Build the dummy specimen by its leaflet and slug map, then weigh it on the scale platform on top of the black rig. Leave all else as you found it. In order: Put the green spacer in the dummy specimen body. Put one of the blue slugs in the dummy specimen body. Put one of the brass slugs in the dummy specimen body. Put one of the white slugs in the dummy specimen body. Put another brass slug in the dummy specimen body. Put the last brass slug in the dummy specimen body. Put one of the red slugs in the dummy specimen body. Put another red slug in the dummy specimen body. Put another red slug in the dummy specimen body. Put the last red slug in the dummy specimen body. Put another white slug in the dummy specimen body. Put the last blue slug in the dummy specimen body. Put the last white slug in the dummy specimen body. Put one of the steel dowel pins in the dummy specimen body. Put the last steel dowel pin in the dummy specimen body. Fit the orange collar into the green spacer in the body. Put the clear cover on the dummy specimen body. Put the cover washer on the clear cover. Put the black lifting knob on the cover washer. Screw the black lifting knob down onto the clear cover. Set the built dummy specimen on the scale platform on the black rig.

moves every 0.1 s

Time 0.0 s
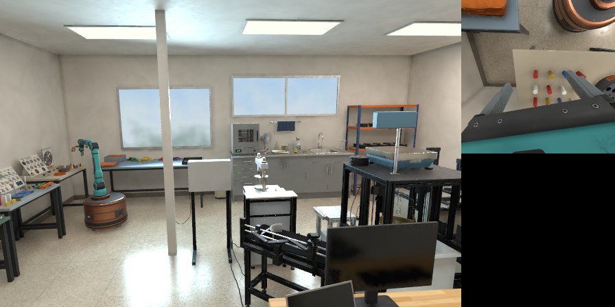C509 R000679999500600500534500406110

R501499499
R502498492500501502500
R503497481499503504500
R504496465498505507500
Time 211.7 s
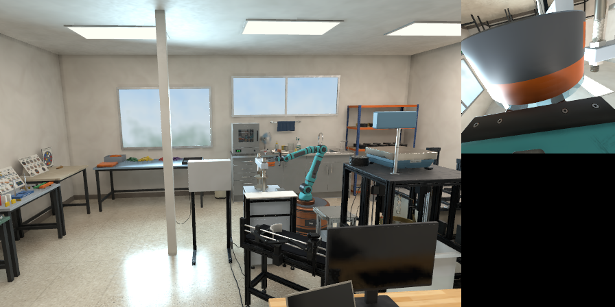C509 R626664999403500477523500403034

B468573499
B468574500
B468573500
B468572500
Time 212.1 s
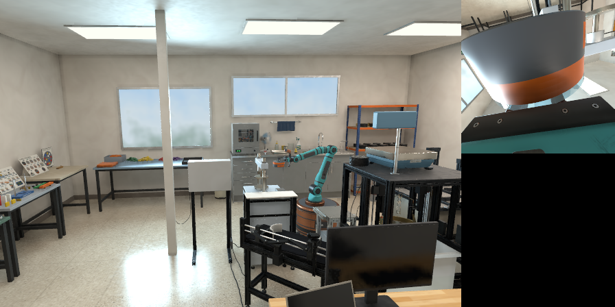C509 R659664999403500477523500403034

B469571500
B469570500
B470568500
B471566500
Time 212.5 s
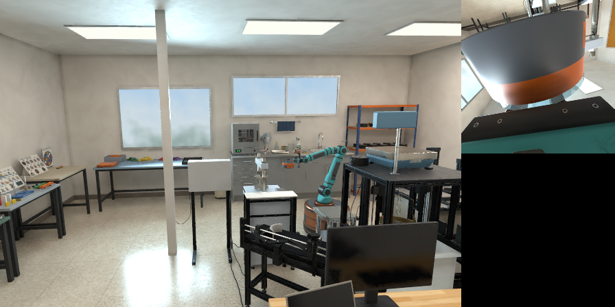C509 R683664999403500477523500403034

B472563500
B473561499
B475557499
B477554500
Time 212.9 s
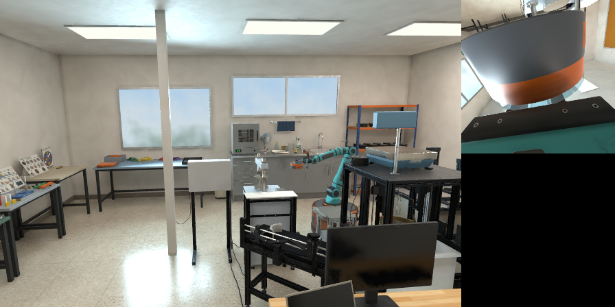C509 R710664999403500477523500403034

B478550500
B480546500
B482542500
B484537500
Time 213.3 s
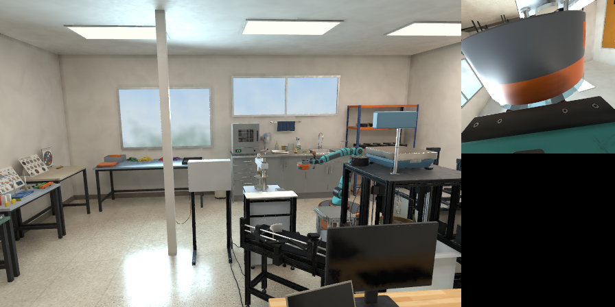C509 R727664999403500477523500403034

B485533500
B487527500
B490523500
B493517500
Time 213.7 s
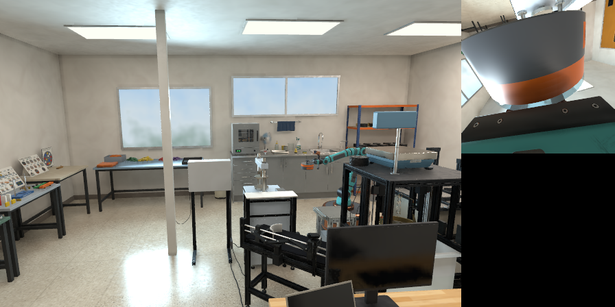C509 R738664999403500477523500403034

B495512500
B497507500
hold
hold
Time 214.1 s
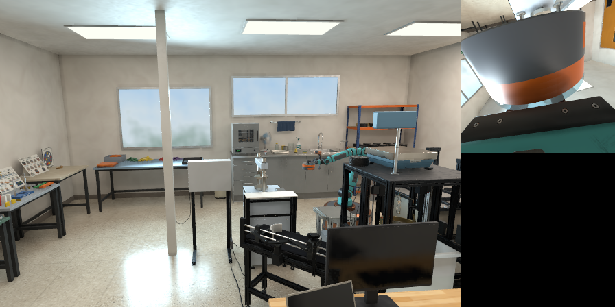C509 R740664999403500477523500403034

hold
R501494501
hold
R500494496499499502490
R498494488499498502500
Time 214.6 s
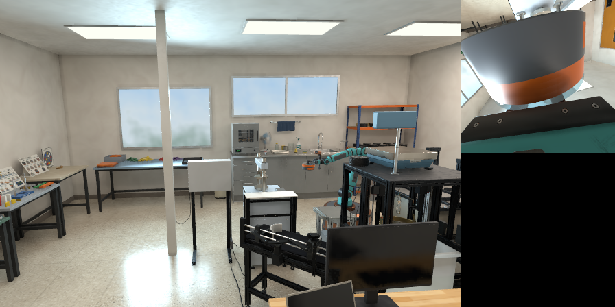C509 R740664999403500477523500403034

R494493474500495502500
R490493459500493503500
R488493445500490503500
R488492434500488503500
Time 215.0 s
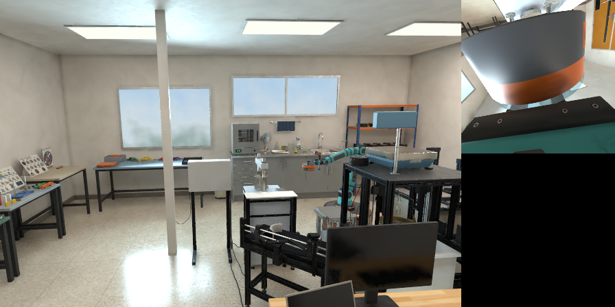C509 R736664999405500469531500405033

R490492428500487502500
R493492425500487502500
R496492424500487502500
R499492423500488502500
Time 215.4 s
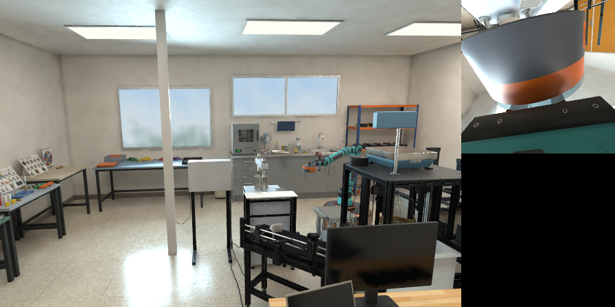C509 R733664999410500456544500410033

R502491423500488503500
R505492423500488503500
R509491423500488503500
R512492424500488502500
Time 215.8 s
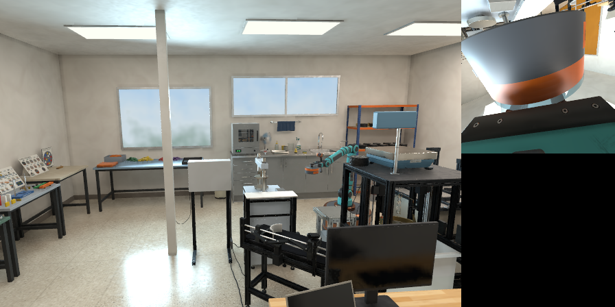C509 R734663999416500445555500416033

R515491424499488502500
R518492425499488502500
R520492426499488502500
R523492427500489502500
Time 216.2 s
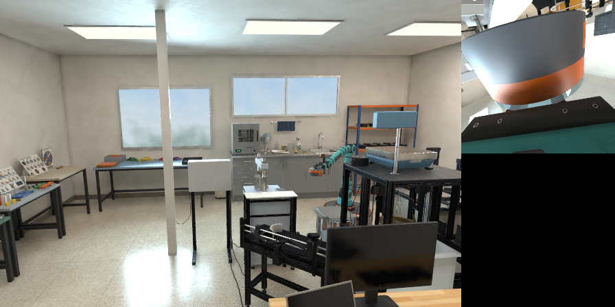C509 R738663993423500436564500423033

R525491428500489502500
R528491429499489502500
R530491431499489503500
R530492436499490502500
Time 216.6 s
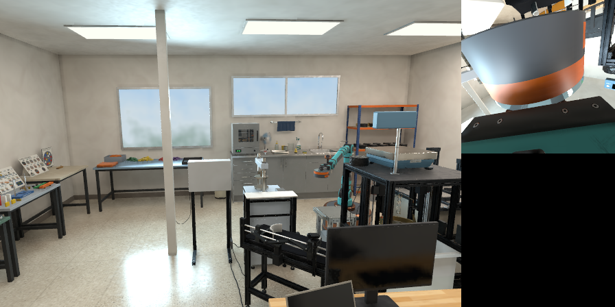C509 R747662967432500426574500432033

R528492445499491503500
R523492457499493502500
R517491472498495502500
R510492485
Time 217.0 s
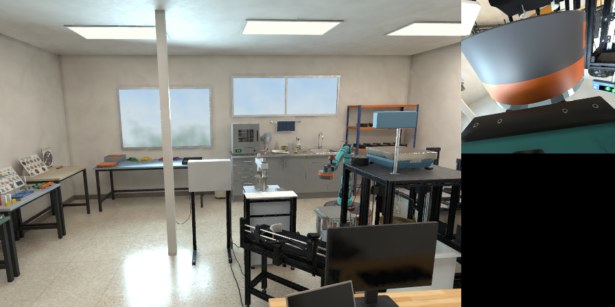C509 R754662953438500422578501438033

hold
hold
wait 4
R500492503
R500492503497500501500
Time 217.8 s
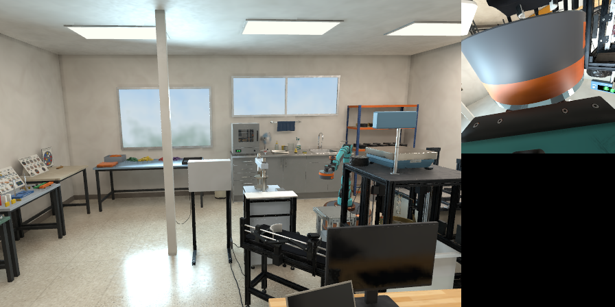C509 R754662952438500421579501438033

hold
hold
hold
hold
R499492503 B500501501
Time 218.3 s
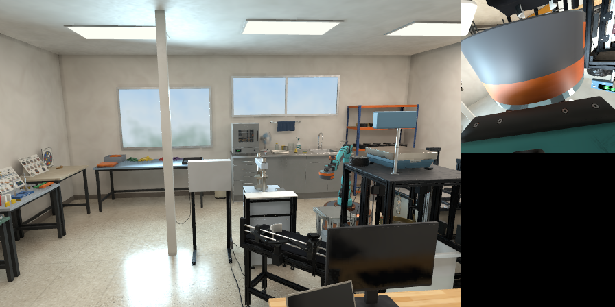C509 R754661952438500421579500438033

R497492507 B501502503
R494493511498501501500 B502503505
R490493516498502501500 B503505507
R487494520498503501500 B504506509
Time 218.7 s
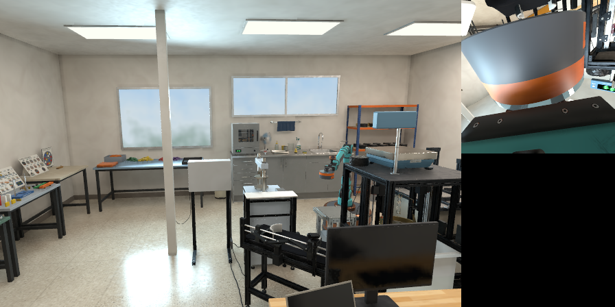C509 R755661952439500421579500439033

R484493524498503502500 B506507512
R481493528498503501500 B506508514
R478493533498504502500 B507510516
R476493537498504501500 B507511517
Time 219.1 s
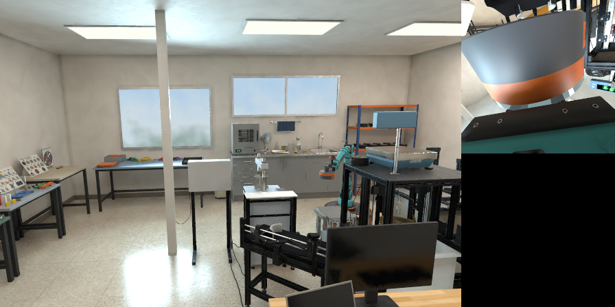C509 R755661951439500421579500439033

R474493540498505501500 B508511519
R471494543498505501500 B509512520
R469493546498506502500 B510513522
R467494548498506502500 B510514522
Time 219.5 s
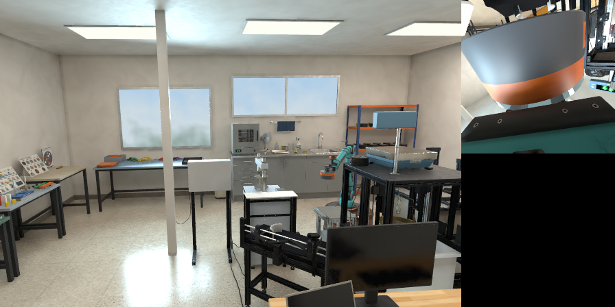C509 R756661950439500420580500439033

R467494549498506501500 B510514523
R466493551498506501500 B510514524
R465493552497506501500 B510514524
R465493552497507501500 B510515524
